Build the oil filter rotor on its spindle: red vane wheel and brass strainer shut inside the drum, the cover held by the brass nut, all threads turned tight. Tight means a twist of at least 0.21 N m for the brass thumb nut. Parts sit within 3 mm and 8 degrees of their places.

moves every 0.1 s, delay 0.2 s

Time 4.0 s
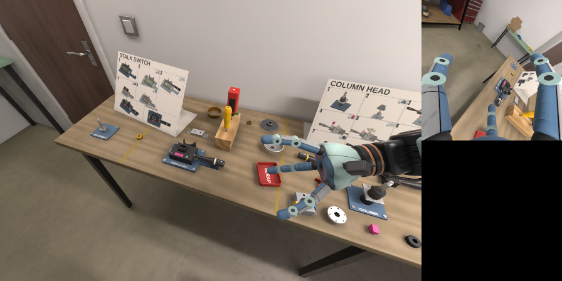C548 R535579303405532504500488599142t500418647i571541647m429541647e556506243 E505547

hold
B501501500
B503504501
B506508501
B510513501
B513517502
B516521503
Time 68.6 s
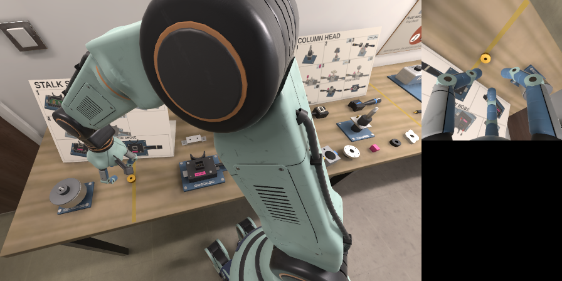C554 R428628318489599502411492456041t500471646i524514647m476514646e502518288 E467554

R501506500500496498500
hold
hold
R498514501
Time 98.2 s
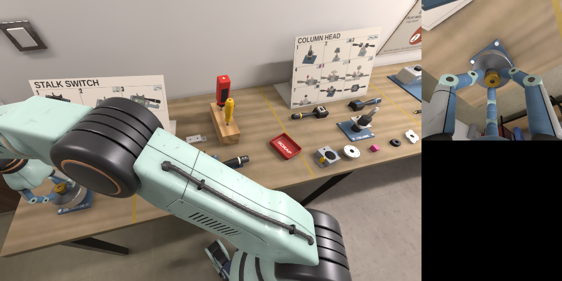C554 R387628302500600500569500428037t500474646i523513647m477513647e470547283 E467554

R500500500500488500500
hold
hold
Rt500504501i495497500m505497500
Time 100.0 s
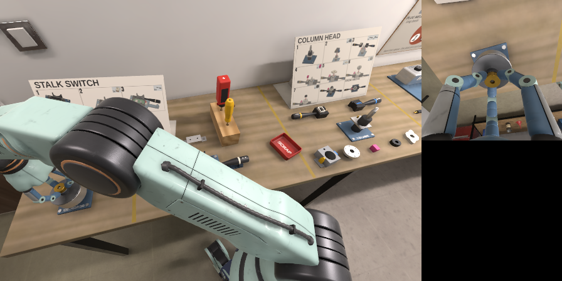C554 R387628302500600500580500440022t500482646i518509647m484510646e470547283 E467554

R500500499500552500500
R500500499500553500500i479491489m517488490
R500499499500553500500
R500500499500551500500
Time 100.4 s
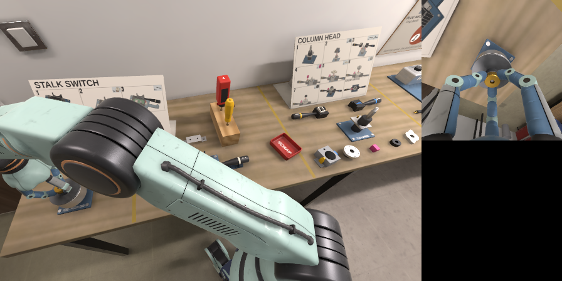C555 R387628302500600500515500401022t500482646i518509647m485510646e470547283 E467554

R500500499500553500500
R500499499500552500500
R500500499500553500500
R500500499500552501500
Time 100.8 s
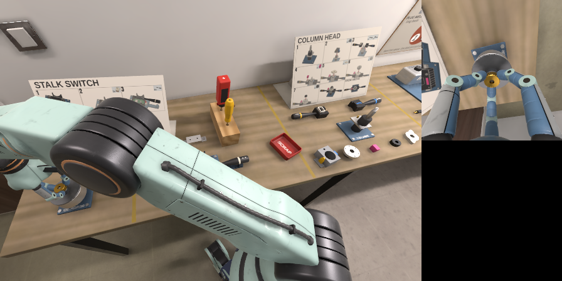C555 R387628302500600500441500419022t500481646i517509647m484509646e470547283 E467554

R499499499500553501500
R499499499500552500500
R499500499500553500500
R499500499500553500500
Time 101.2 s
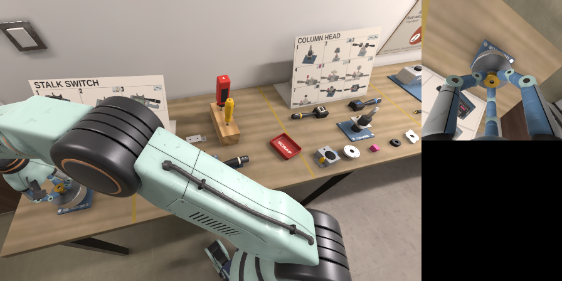C554 R387628302500600499401500483022t500481646i517509647m483508646e470546283 E467554

R499499499500551500500
R499500499500552500500
R499500500500553500500
R499500500500553500500
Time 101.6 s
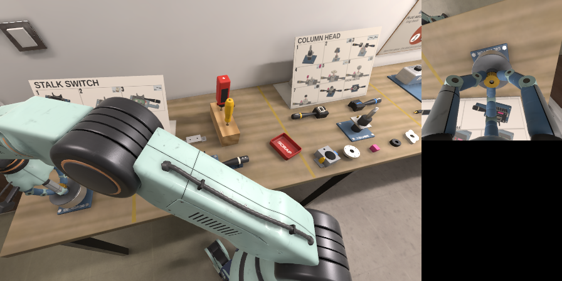C554 R387628302500600499418500558022t500481646i516509646m483508646e470547283 E467554

R499500500501552500500
R499500500501552501500m520490489
R499500500500552501500
R499500500500553500500
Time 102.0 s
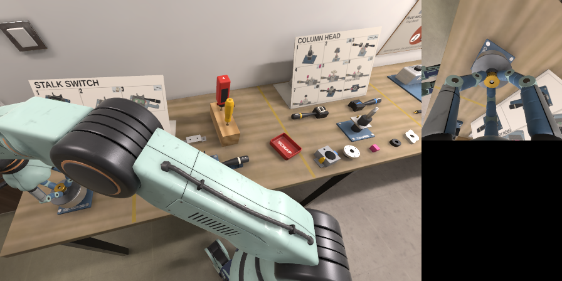C554 R387628302500600500483500599022t500481646i516510646m483508646e470547283 E467554

R499500500500552500500
R499500500500553500500
R500500500500552500500
R500500500500552500500
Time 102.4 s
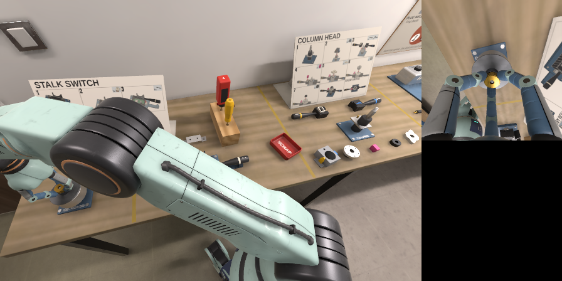C554 R387628302500600499557500582022t500482646i517510647m483509646e470547283 E467554

R500500500501552500500
R500500500501548500500
R500500500500531500500
R500500500500512500500
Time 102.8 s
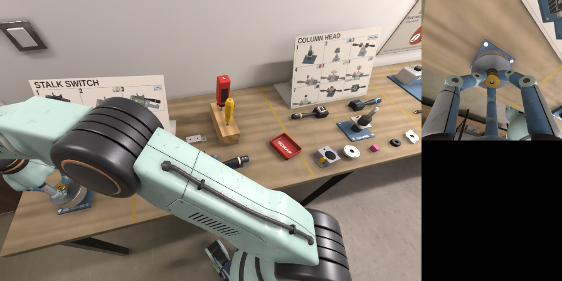C554 R387629302500600500599500511022t500482646i517510647m484509646e470547283 E467554

hold
hold
R500500500500499500500t500511495i485492493m514492493
R500500500500498500500t500504499i495497498m505497498
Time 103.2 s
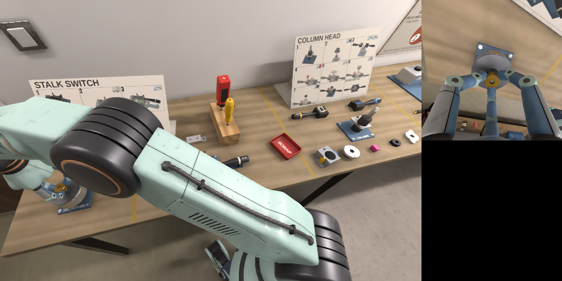C554 R387629302500600500600500500022t500482646i517510647m484509646e470547283 E467554

R500500500500497500500t500499500i501500500m499501500
R500500500500492500500t500497500i502501500m497502500
R500500500500474500500t500495500i504502500m496503500
R500500500500455500500t500494500i505503500m495503500
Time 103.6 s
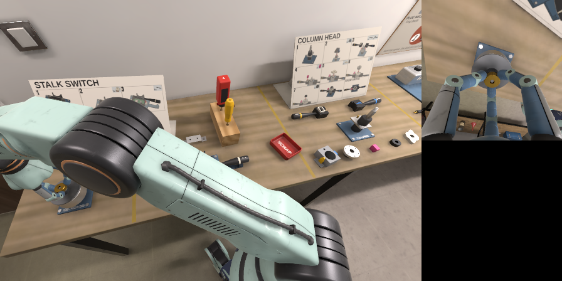C554 R387628302500600500600500504025t500480647i518510647m482510647e470547283 E467554

R500500500499446500500i504502499
R500500500499445500500i502501500m498501500
R500500500500445500500
R500500500500445500500
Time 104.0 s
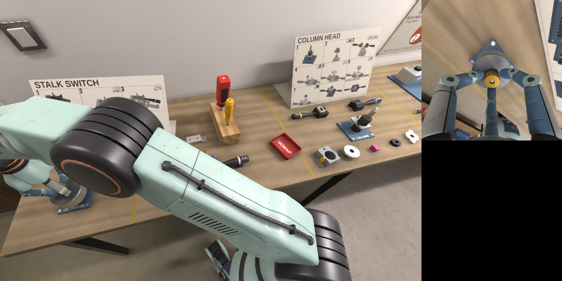C554 R387628302500600499576500565036t500474647i523513647m477513647e470547283 E467554

R500500500500445500500i499500500
R500500500500444500500
R500500500500444500500
R500500500500445500500
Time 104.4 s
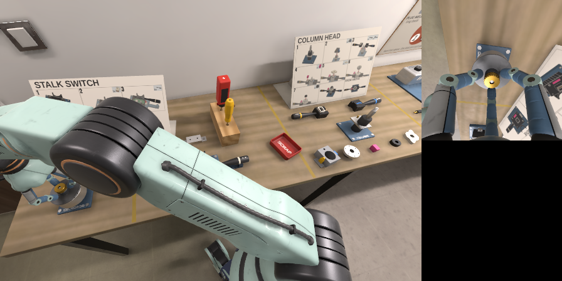C554 R387629302500600500504500600036t500474647i523513647m477513647e470547283 E467554

R500500500500445500500
R499500500500444500500
R499500500500443500500
R500500500500444499500
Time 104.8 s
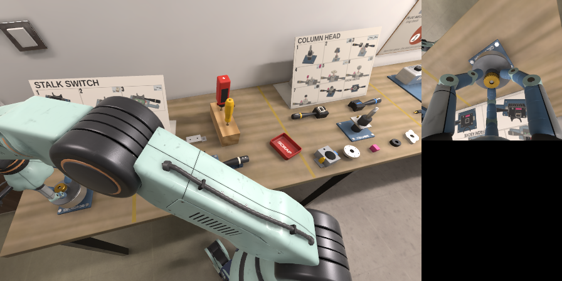C554 R387629302500600500429500571036t500474647i522513647m477513647e470546283 E467554

R500500500500446499500
R500500500500448500500
R500500500500467500500
R500500500500489500500
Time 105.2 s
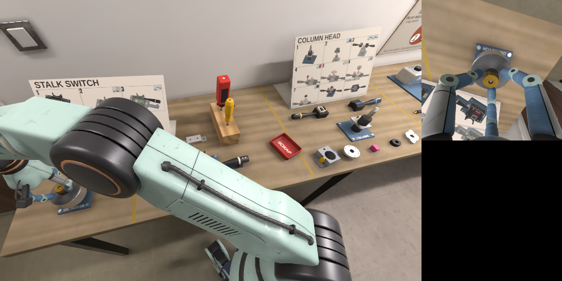C554 R386628302500600500400500496036t500474647i522513647m477513647e470547283 E467554

R500500500
hold
hold
hold
Rt500505500i495497500m505498500
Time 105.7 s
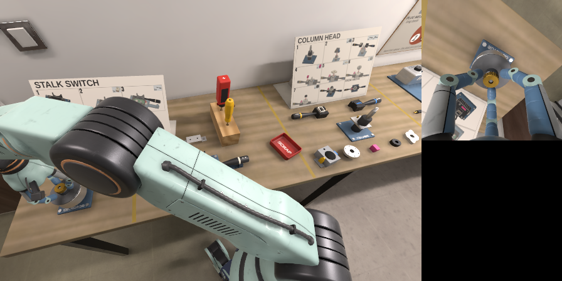C554 R387628302500600500403500477036t500474647i522513647m477513647e470546283 E467554

hold
Rt500505500i495497500m505497500
Rt500505500i495497500m505497500
Rt500500499i495497500m505497500
Rt500503499i495497498m504498498
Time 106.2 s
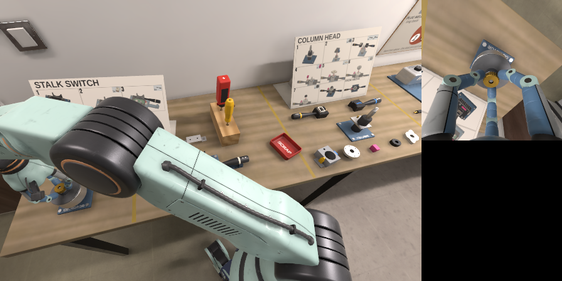C554 R387628302500600500403500477027t500478647i518511647m481511647e470546283 E467554

Rt500510496i488493493m512493494
Rt500517492i480489487m519489488
R500500500500511500500t500519491i478488486m521487487
R500500500500531500500
R500499500500546500500t500517492i480487487
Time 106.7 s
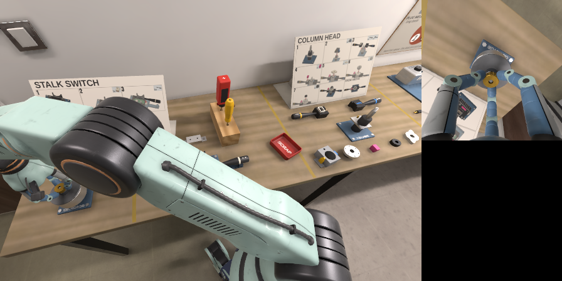C554 R387629302500600500403500477023t500479647i516509647m484510647e470546283 E467554

R500499500500550500500
R500499500500550500500
R501499500500552500500
R501499500500551500500
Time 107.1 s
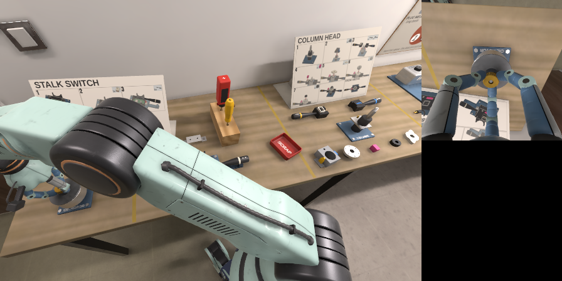C554 R387629302500600500406500534022t500480646i516509646m484510646e470547283 E467554

R500499499500551500500i479489487m519485487
R500499499500551501500
R500499499500551501500
R500499499500551500500
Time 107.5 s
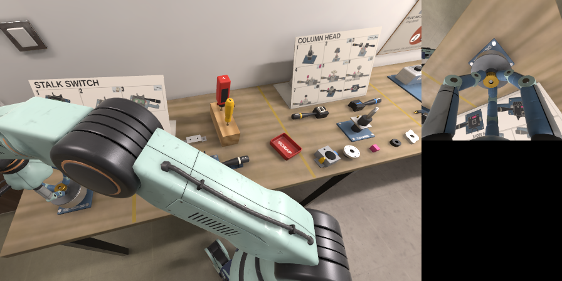C555 R387629302500600500456500590022t500480646i516509646m485511646e470547283 E467554

R500499499500551500500m518484487
R500499498500545500500
R500499498500533500500
R499499498500523500500
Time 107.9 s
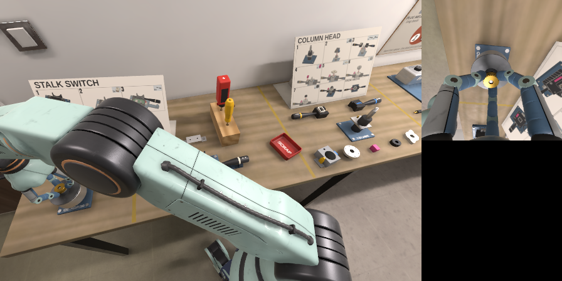C555 R387629302500600500529500596022t500480646i516509646m485511646e470547283 E467554

R499499498500521500500m517482487
R499499498500521500500
R499499499500521501500i477492487m516479487
R499499499500521501500
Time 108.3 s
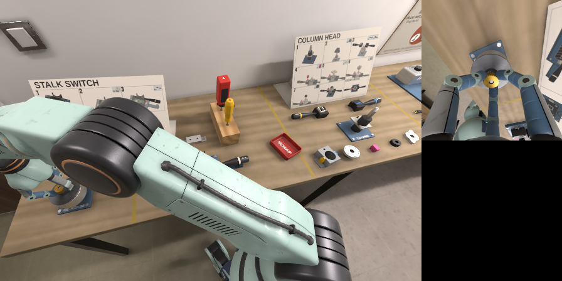C555 R387629302500600499565500576022t500481646i517507646m486513646e470547283 E467554

R499499499500521500500
R499499499500522500500i476494487m516480487
R499499499501522500500
R499499499501521500500i475496487m516479487
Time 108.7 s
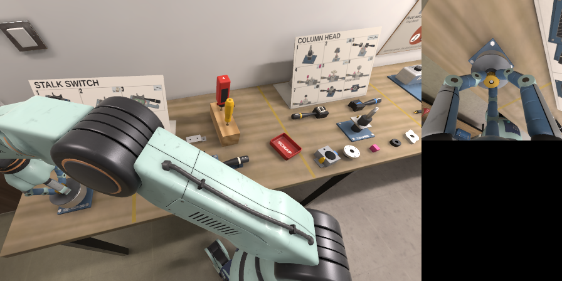C554 R387629302500600499588500548022t500481646i517506646m485511646e470547284 E467554

R499499499500521500500
R499499499500521500500i474497487m515479487
R499499499500521500500
R499499499500517501500
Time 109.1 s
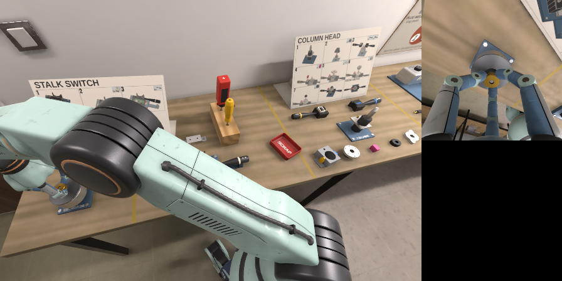C554 R387629302500600500597500523022t500481646i518506646m485511646e470547283 E467554

Ri473498487m515478487
hold
Ri472499486
R499499500500501500500
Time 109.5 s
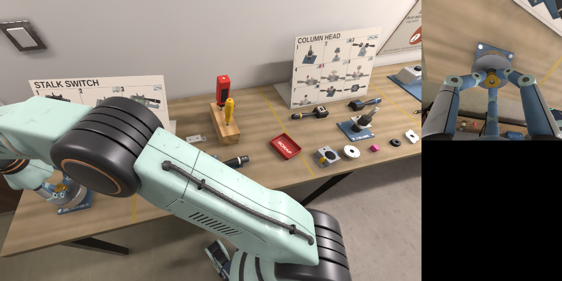C554 R387629302500600500600500501022t500481646i518506646m485511646e470547283 E467554

Ri472500486m515477486
hold
Rt500508497i486497494m510490494
Rt500501500i500499500m501500500
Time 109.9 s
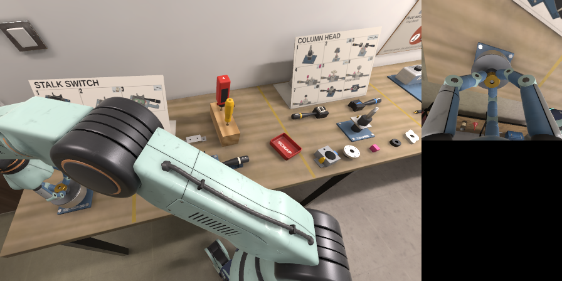C554 R387629302500600500600500500022t500481646i517507646m485511646e470547283 E467554

Rt500498500i502500500m498501500
Rt500496500i503502500m496501500
R500500500t500489500i509506500m490503500
Rt500487500i511509499m486505499
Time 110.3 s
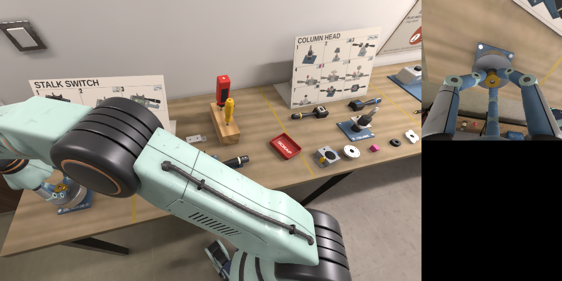C554 R387628302500600500600500500026t500480646i520508647m484513647e470547283 E467554

Rt500491500i508507500m489504500
Ri503504500m495502500
hold
Ri499501500
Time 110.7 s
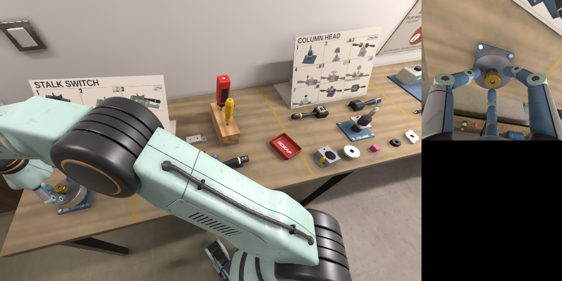C554 R387628302500600500600500500050t500468646i529515647m471517646e470547283 E467554

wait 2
R500494500
R501483500
R503476499501498506500
R506476498501494517500
R511478497501492524500
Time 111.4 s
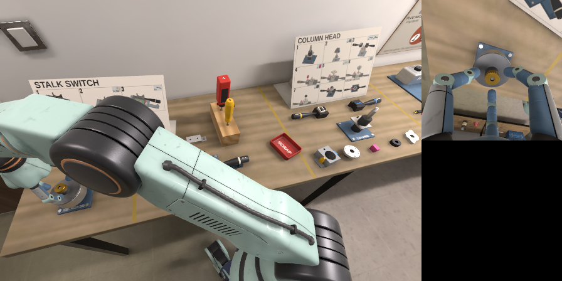C554 R387625302500600500600500500050t500467646i529517647m471517646e471545283 E467554

R516479497502492526500
R518480496504492526500
R518480495508493526500
R519480495511494526500
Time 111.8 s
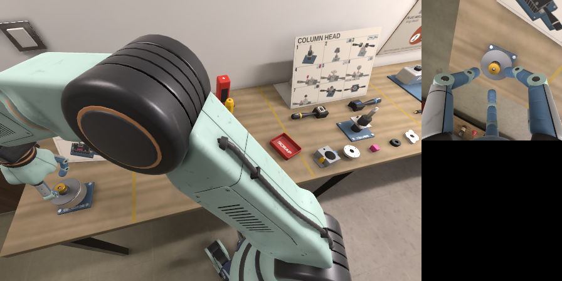C554 R390615301469595501595531510050t500467646i529517647m472517646e489525282 E467554

R518480494512494525500
R517481495513495524500
R515483495513496522500
R511487496509497517500
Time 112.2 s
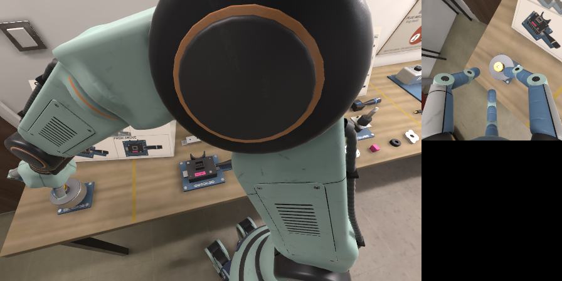C554 R397606299435576509575561526050t500467646i529517647m472517646e509512279 E467554

R505493498504499508500
hold
R499501500500500500500
hold
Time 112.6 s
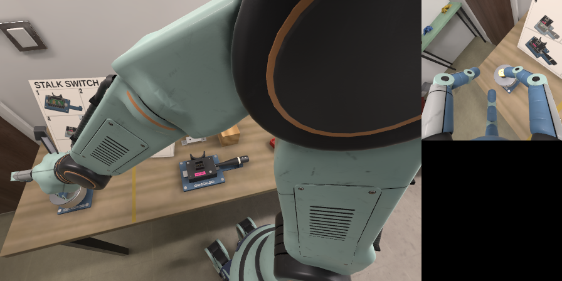C554 R401600298419557515558572538050t500467646i529517647m472517646e518508277 E467554

R500500500
hold
hold
hold
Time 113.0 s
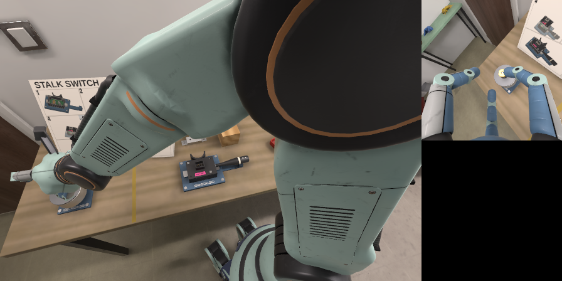C554 R401600298419557515558572538050t500467646i529517647m472517646e518508277 E467554

hold
hold
hold
hold
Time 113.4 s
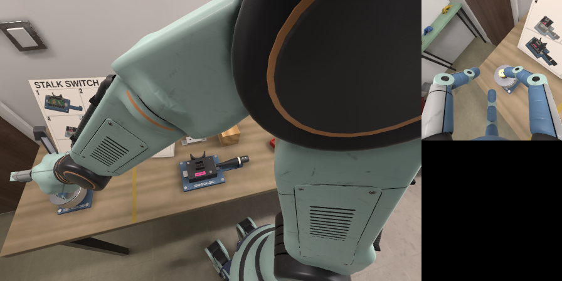C554 R401600298419557515558572538050t500467646i529517647m472517646e518508277 E467554

hold
hold
hold
hold
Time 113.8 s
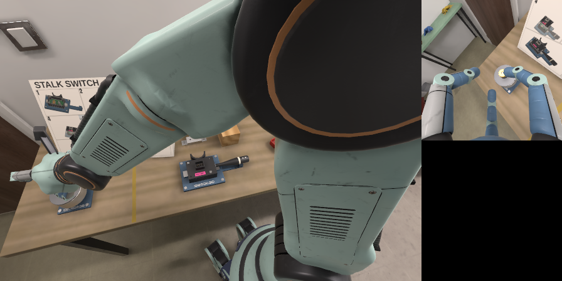C554 R401600298419557515558572538050t500467646i529517647m472517646e518508277 E467554

done
